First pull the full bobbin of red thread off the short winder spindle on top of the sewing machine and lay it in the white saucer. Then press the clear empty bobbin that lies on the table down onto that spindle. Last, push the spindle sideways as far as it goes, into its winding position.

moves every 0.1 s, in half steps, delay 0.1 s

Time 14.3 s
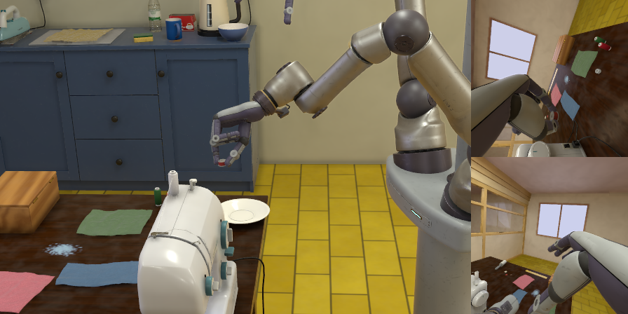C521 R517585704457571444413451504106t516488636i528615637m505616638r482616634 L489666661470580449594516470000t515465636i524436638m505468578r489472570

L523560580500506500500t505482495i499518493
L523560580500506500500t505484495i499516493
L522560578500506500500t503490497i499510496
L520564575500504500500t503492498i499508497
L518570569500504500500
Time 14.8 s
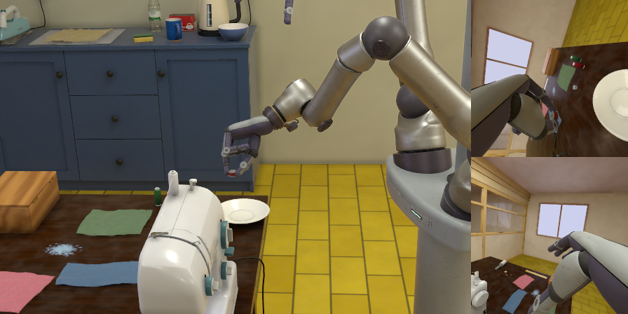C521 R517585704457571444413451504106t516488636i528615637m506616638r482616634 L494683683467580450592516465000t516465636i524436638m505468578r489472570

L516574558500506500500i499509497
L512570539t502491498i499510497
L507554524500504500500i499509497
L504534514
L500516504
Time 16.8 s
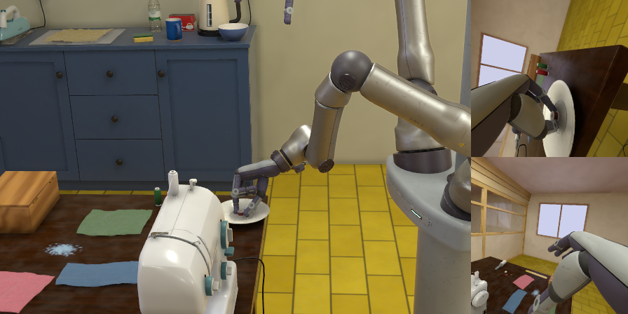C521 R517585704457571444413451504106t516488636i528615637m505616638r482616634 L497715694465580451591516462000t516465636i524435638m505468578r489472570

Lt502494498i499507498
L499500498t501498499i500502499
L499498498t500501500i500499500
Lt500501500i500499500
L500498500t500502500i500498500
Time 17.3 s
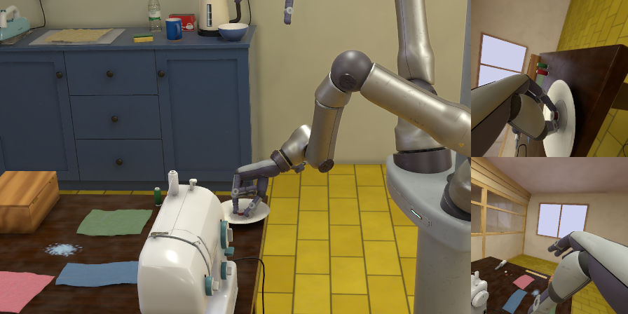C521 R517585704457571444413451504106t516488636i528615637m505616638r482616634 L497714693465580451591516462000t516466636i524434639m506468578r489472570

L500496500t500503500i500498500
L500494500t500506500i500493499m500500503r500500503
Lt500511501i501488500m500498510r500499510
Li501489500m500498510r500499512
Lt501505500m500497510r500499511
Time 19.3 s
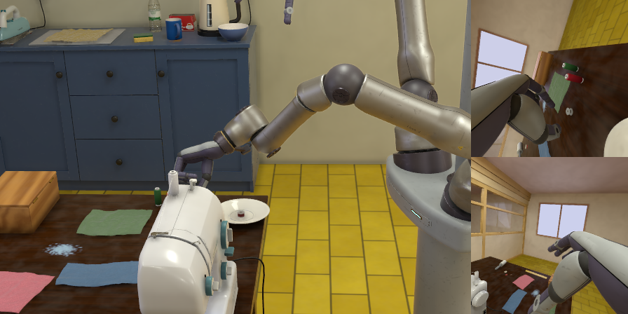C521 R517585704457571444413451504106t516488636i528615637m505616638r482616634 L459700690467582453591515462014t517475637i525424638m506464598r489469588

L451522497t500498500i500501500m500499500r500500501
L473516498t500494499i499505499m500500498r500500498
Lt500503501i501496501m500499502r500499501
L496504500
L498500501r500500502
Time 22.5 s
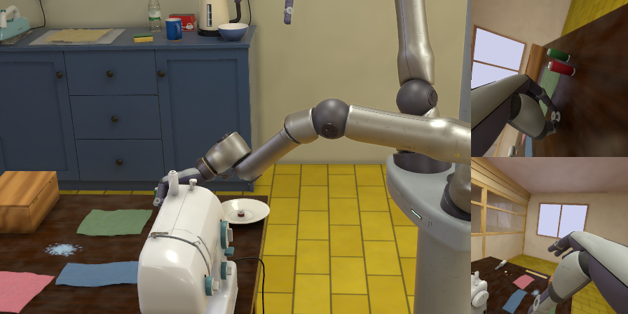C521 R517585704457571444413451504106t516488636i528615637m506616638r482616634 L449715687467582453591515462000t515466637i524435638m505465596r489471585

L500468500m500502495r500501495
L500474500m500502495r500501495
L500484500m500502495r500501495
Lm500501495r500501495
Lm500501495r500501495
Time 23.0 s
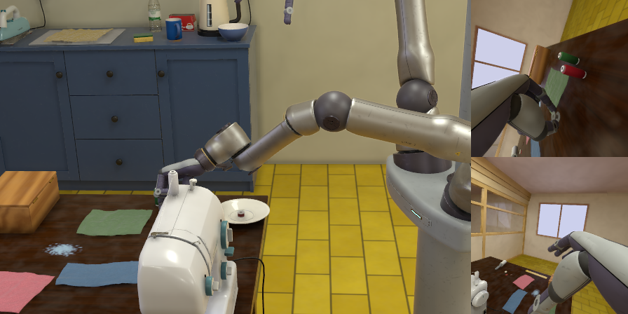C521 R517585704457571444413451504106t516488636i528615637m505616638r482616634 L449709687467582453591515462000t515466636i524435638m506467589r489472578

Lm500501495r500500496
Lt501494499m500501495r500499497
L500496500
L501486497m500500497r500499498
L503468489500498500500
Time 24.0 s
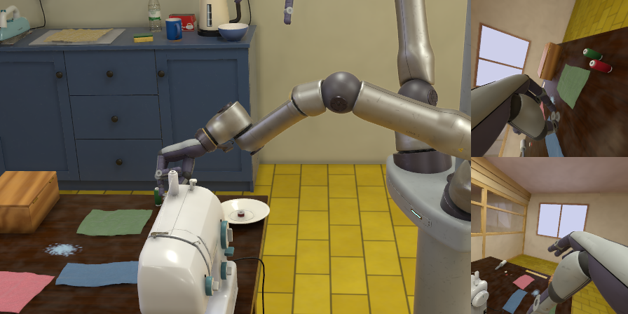C521 R517585704457571444413451503106t516488636i528615637m506616638r482616634 L451691678468582452592516465000t515466636i524435638m506468581r489472572

L516428430502496499500
L516428427502494499500
L515430428499494498500
L516428430499494498500
L518428429499494498500
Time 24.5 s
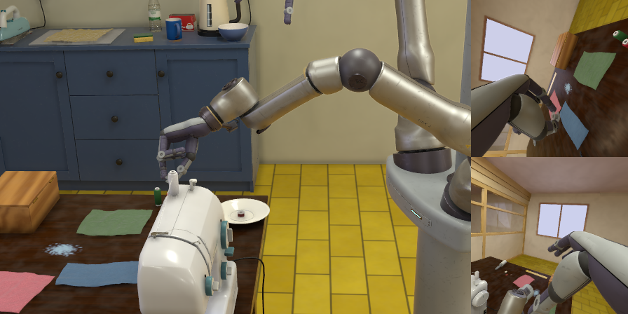C521 R517585704457571444413451503106t516488636i528615637m505616638r482616634 L456671658470582451594516470000t515466636i524435638m505468581r489472572

L516430430500494500500
L516430430
L516428430500496500500
L516428427499494498500
L516432427499494498500
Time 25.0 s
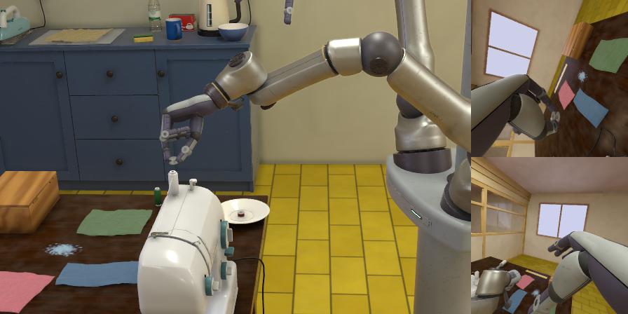C521 R517585704457571444413451503106t516488636i528615637m505616638r482616634 L461651639472582450595516474000t515466636i524435638m505468581r489472572

L519436423500494500500
L521448415500494500500
L522466409500494500500
L525486406499494498500
L525500406497494499500
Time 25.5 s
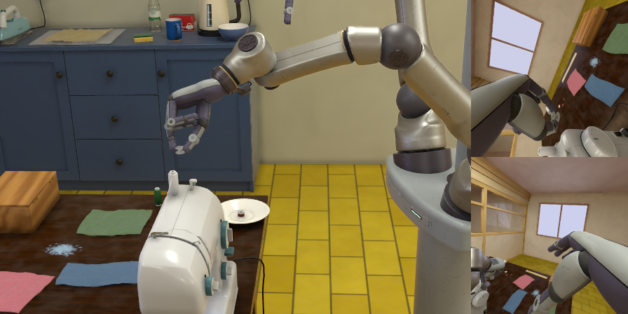C521 R517585704457571444413451503106t516488636i528615637m506616638r482616634 L468638616475582449596516479000t515466636i524435638m506468581r489472572

L523508411
L520512425500496500500
L513514448
L506518471
L501518483
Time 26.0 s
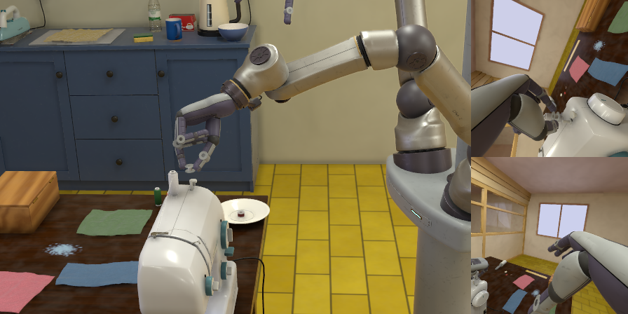C521 R517585704457571444413451504106t516488636i528615637m506616638r482616634 L473641597477582447597515482000t515466636i524435638m506468581r489472572

L499516491
hold
L500502500
hold
hold
L502498496505500511500
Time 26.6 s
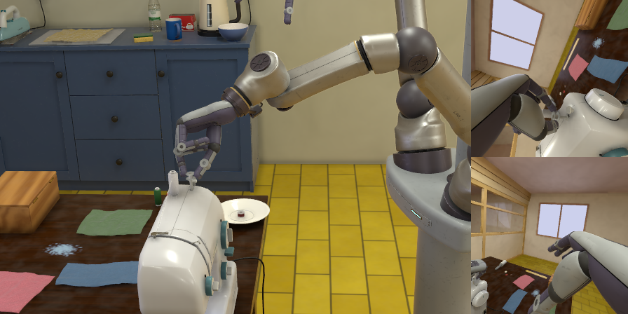C521 R517585704457571444413451504106t516488636i528615637m505616638r482616634 L473644595477582447597515482000t515466636i524435638m506468581r489472572

L504498495508498525500
L508506498509500523500t503492498i500507497m500500499
L505512504t503490498i499509497r500500499
L501508502t503489497i499510496m500500498
L498504501t502494499i499505499
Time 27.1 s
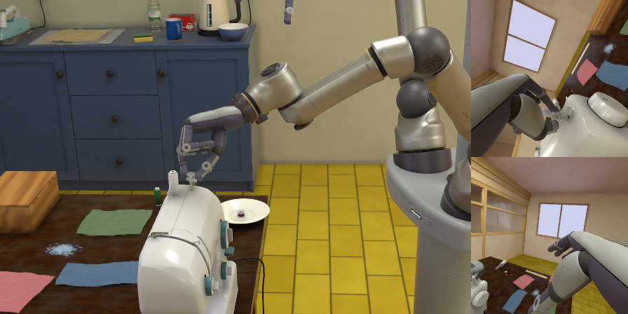C521 R517585704457571444413451503106t516488636i528615637m505616638r482616634 L474644595467580451594529483000t515465636i524435637m505468580r489472571

L497502499
L496502500m500500501
L496502500t503492498i499507497
L497502502t503491498i499509497m500499500
L496502500499500498500t504489497i499510496m500500499
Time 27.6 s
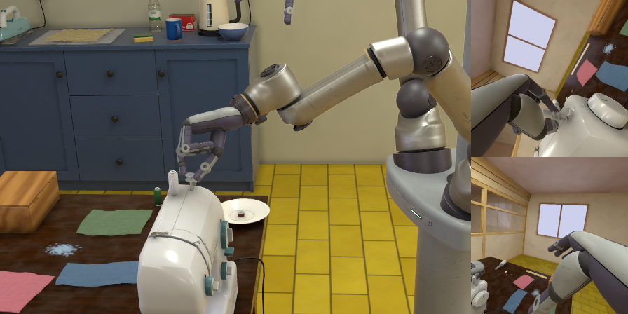C521 R517585704457571444413451504106t516488636i528615637m505616638r482616634 L473644595467580451594529483000t514465636i524435638m506468580r489472571

L496502500497500490500t504487496i499511496
L497506499495500484500t505486496i499513495
L498508501494500483500t505486496i499514495
L500508500493500485500
hold
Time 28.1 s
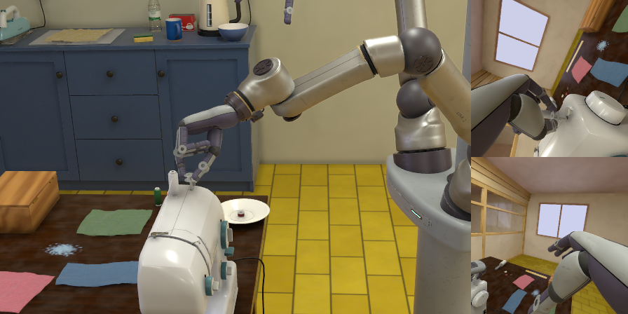C521 R517585704457571444413451504106t516488636i528615637m506616638r482616634 L473645595474582449596520482000t514464636i524435638m506468579r489472571

L502508499
hold
hold
L501512497
L501516497
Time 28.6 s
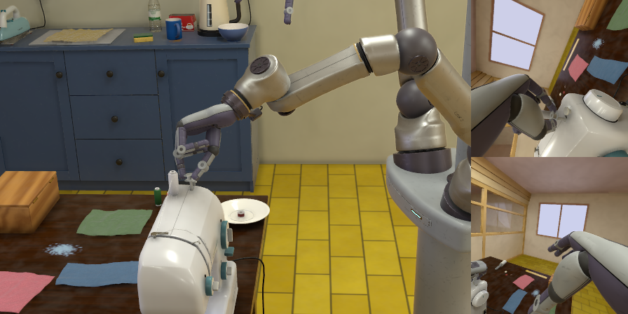C521 R517585704457571444413451504106t516488636i528615637m506616638r482616634 L473645596476582447597516482000t513462636i524434638m505468579r489472571

L502520496t508489497i499516494
L502522496
hold
Lt501492498i500505498r500500499
Lt500490497i500505498
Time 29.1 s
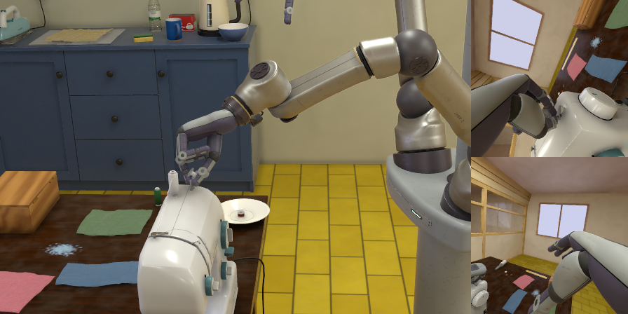C521 R517585704457571444413451504106t516488636i528615637m506616638r482616634 L473648595477582447597516482000t517459635i523445634m505468579r489472571

hold
L499502498t501490497
L499506498t501490497
L498510497t502490497i500506498
L496512498
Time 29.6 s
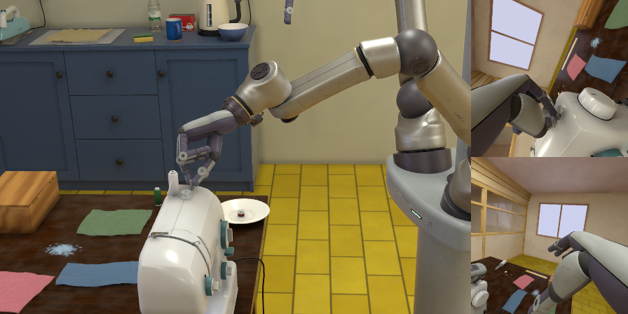C521 R517585704457571444413451504106t516488636i528615637m506616638r482616634 L474649596477582447597516482000t516458635i523446634m506468579r489472571

L496514498
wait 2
L497510495
hold
Lt502493498
L498506497t501498500i500501500
L498502497t500501500i500499500
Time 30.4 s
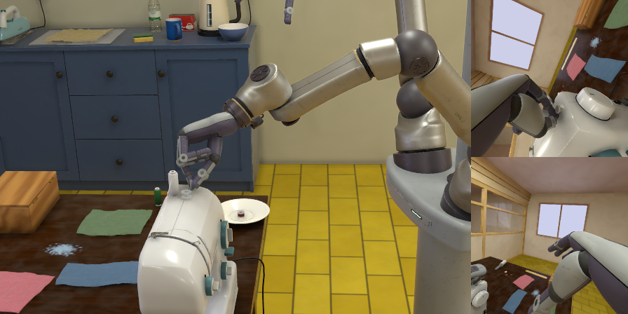C521 R517585704457571444413451504106t516488636i528615637m506616638r482616634 L473650596477582447597516482000t516458635i523448634m506468579r489472571

L498498497t500501500i500498500
L499494498t500502500i500497500
L499492498t500502500i500496501
L499488498t500506500i501490502m500500503r500500503
L499490498500502500500t500509501i501484504m500498507r500499509
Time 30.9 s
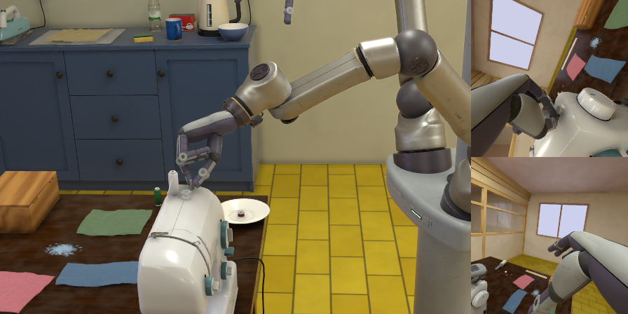C521 R517585704457571444413451504106t516488636i528615637m505616638r482616634 L473649596477582447597516482000t516461635i523445634m506468579r489472571

L501492497500506500500i502483503m500498510r500499512
L500492496500512500500t501505501i501490502m500497510r500499512
L501492495498516501500m500497510r500498509
L502492492498520501500m500498508
L502492492500524500500m500499507r500499503
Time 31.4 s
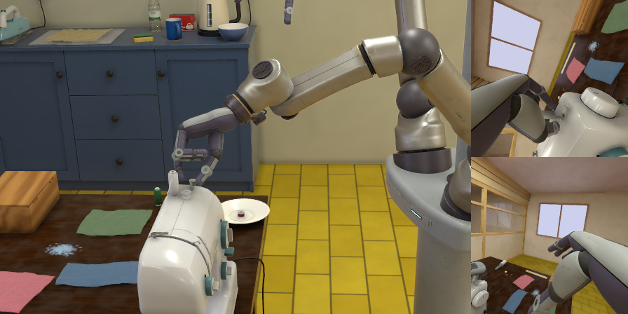C521 R517585704457571444413451504106t516488636i528615637m506616638r482616634 L473646595471581449595516472007t516470636i524428638m506465593r489470586

L501492490500522500500
L502492492498520501500
L502494492498518501500
L500498493500516500500
L501500490499516498500
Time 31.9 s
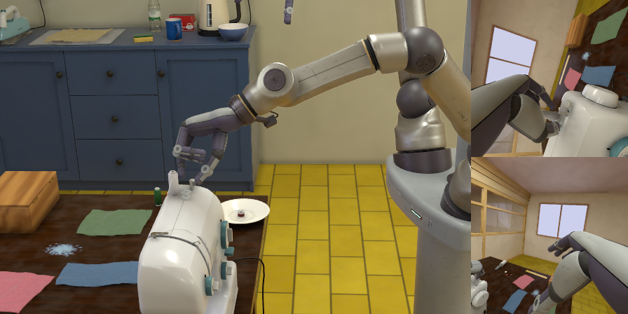C521 R517585704457571444413451504106t516488636i528615637m505616638r482616634 L473644592461581455587517455007t516470636i524428638m505464598r489470588

L500500493499518498500
L500500493500520500500
L501500490500522500500
L502500487498524501500
L501502486498526501500
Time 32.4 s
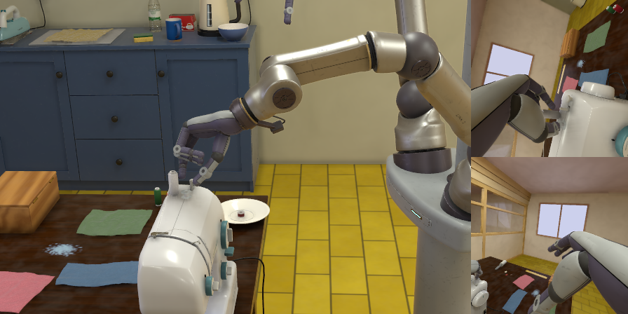C521 R517585704457571444413451504106t516488636i528615637m505616638r482616634 L473644590454580461579517441007t516470636i524428638m505464598r489470588

L500502484500528500500
L500502484500528500500
L499502487499526503500
L499502487499522503500
L500502488500516500500
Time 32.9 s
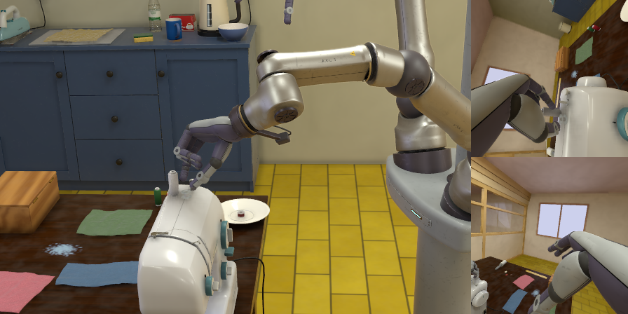C521 R517585704457571444413451504106t516488636i528615637m506616638r482616634 L473644587445579473562517423007t516470636i524428638m506464598r489470588

L500502493499510498500
L501502497500504500500
hold
hold
hold
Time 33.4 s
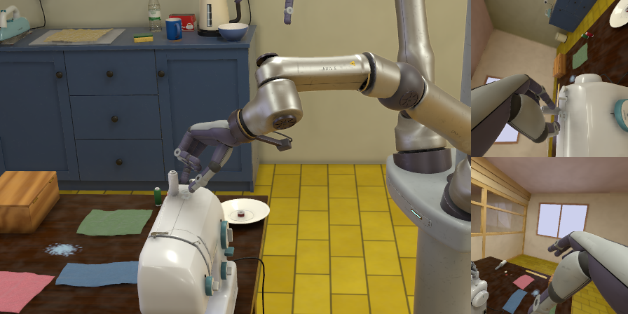C521 R517585704457571444413451504106t516488636i528615637m505616638r482616634 L473644585443579477555517418007t516470636i524428638m505464598r489470588

L497508499
L496516500
L496520500
L497518499
L499516498
L500514500
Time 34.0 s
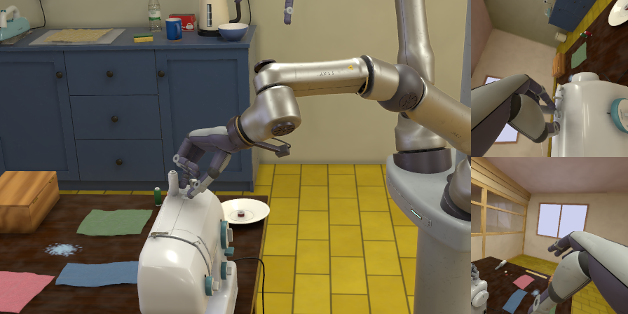C521 R517585704457571444413451504106t516488636i528615637m505616638r482616634 L472648585443579477555516418007t516470636i524428638m506464598r489470588

Li500499501
Lt501501501
Lt502502501
Lt503502501
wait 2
L500506500499500498500i500502500
L498506501495500496500t502496500i499507499
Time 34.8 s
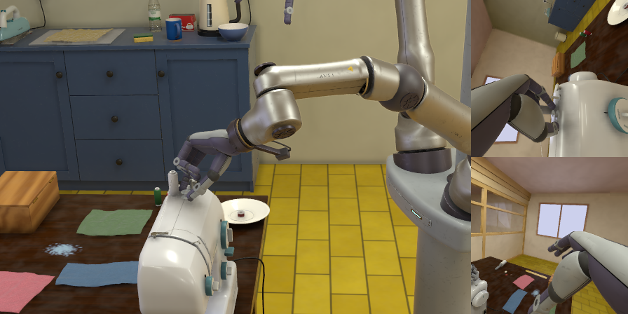C521 R517585704457571444413451504106t516488636i528615637m505616638r482616634 L472649585443579477555516418007t515469636i524427639m506464598r489470588

L497506502490500495500
Lt502496500i500506499
Lt500496500i499505500
Li500505500
Lt500496500i500506500
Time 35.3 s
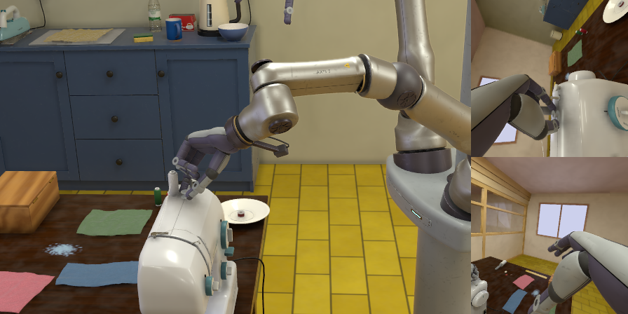C521 R517585704457571444413451504106t516488636i528615637m506616638r482616634 L472649586444579473556511418001t517465637i524432638m506464598r489470588

Lt501494498i500508497m500500499r500500499
L499508498t502487496i499514494m500502495r500501496
Lt502481493i498520491r500502495
Lt502482494m500502495r500501495
L501504497m500502495r500501495
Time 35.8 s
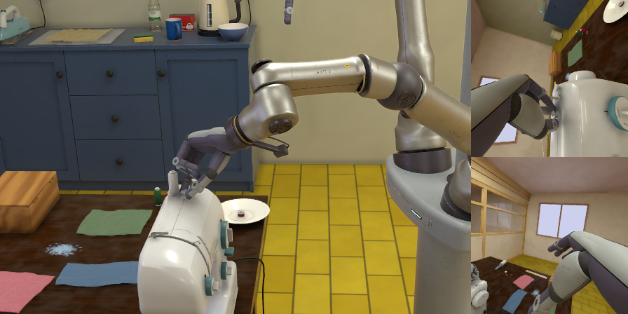C521 R517585704457571444413451504106t516488636i528615637m505616638r482616634 L471649586444579473556511418000t516463636i524434638m506465596r489471585

L502496499m500502495r500501495
L502486499t504482494m500502495r500501495
L500480500499494498500t504485495i499516494m500502495r500501495
L499482503499486498500t503491498i499510497m500502495r500501495
L500484504500480500500t503493498i499508497m500502495r500501495
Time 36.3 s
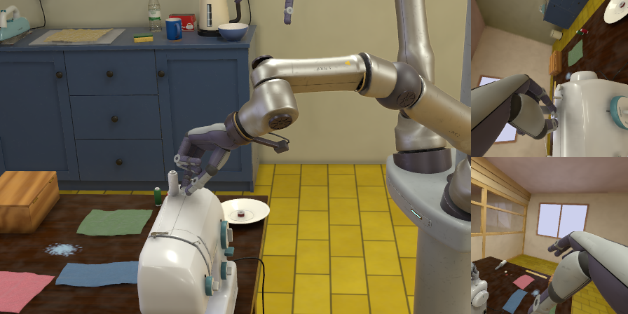C521 R517585704457571444413451504106t516488636i528615637m506616638r482616634 L472647585446579472557510419000t515463636i524435638m505466592r489472577

L499484503498474501500m500502495r500500495
L499488505498472501500m500501495
L499488510500472500500t502490497i499509497m500501495
L501492509500470500500t502491498i499508498m500501495
L500496512498472501500i499509497m500501495
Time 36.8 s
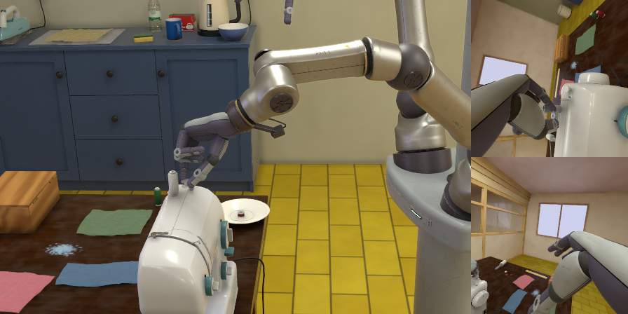C521 R517585704457571444413451504106t516488636i528615637m505616638r482616634 L472643586454579460575510434000t516464636i524434638m506468586r489473571

L500496512498474501500i499510497m500501495
L500498512500476500500t502492498i499509497m500500496
L500498512500478500500
L500500512498478501500
L498500513498478501500
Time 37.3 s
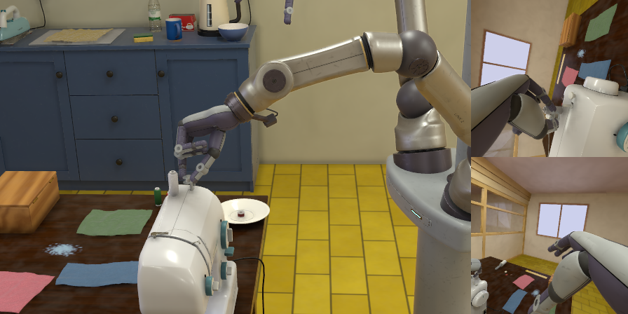C521 R517585704457571444413451504106t516488636i528615637m505616638r482616634 L473643589465579450588510453000t516464637i524434638m505468579r489472571

L498498513499476503500
L498498513501474502500
L498498513501474502500
L498500513498476501500
L501500509498480501500
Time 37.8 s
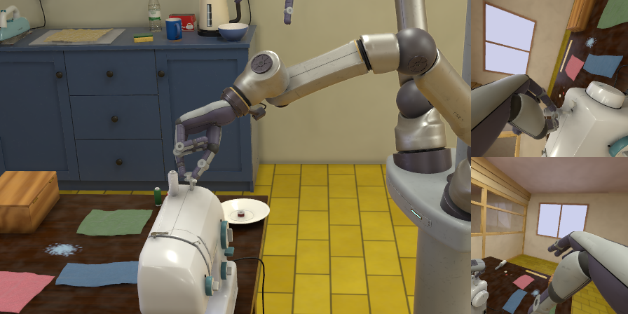C521 R517585704457571444413451504106t516488636i528615637m505616638r482616634 L473643593478579443597510477000t516464637i524434638m505468579r489472571

L500502512500488500500
L501504509500494500500
hold
hold
hold
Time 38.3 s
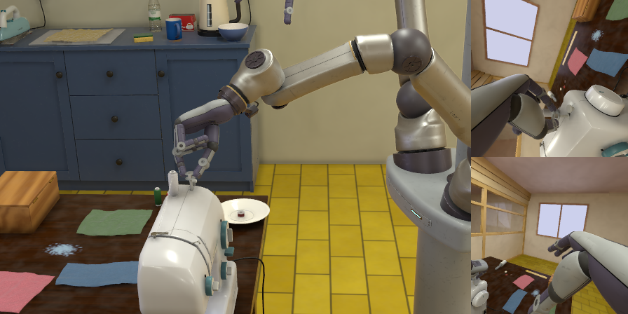C521 R517585704457571444413451504106t516488636i528615637m506616638r482616634 L473643595482579441598510485000t516464637i524434638m505468579r489472571

L504500495504500514500
L509500495508500525500
L511506498511500526500t502490497i499509497
L508508502509502523500t502488497i499511496
L506508499506502513500t503486496i499513495
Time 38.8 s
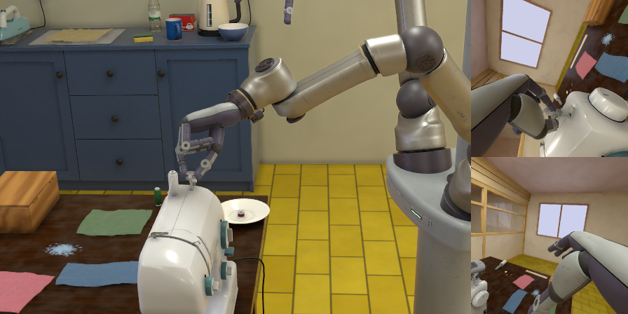C521 R517585704457571444413451503106t516488636i528615637m506616638r482616634 L474643595472578444596525486000t516464637i524434638m506468579r489472571

L502506499t503485495i499515494
L498504501t503491498i499509497m500500499
L497502499t503492498
hold
L497502502i499508498
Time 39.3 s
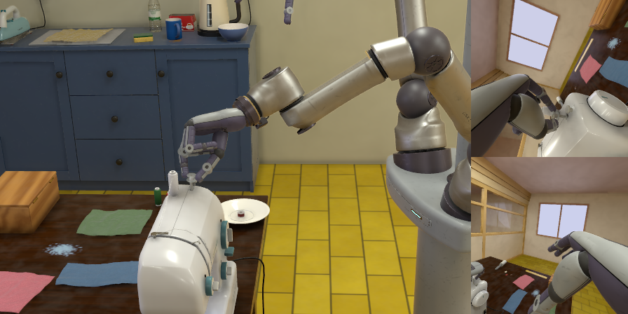C521 R517585704457571444413451504106t516488636i528615637m506616638r482616634 L475645595467577446594531486000t516464637i524435638m505468579r489472571

L497502502t503490497i499509497
Lt503488496i499511496
Lt503491497i499508497
hold
L498500501
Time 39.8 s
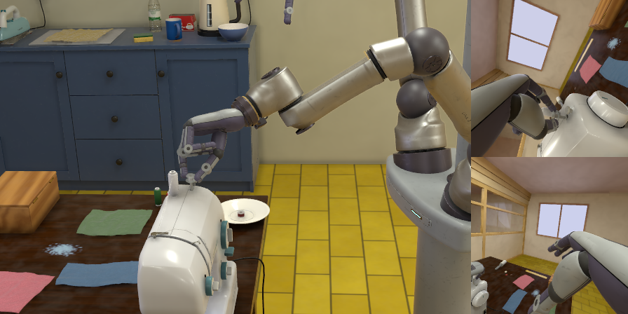C521 R517585704457571444413451504106t516488636i528615637m505616638r482616634 L474645595467577446594530486000t516464636i524435638m505468579r489472571

Lt503491498
hold
L496500500498500492500t504489497i499510497
L496500500494500483500t504487496i499512496
L494502501493500481500t504485495i499513495
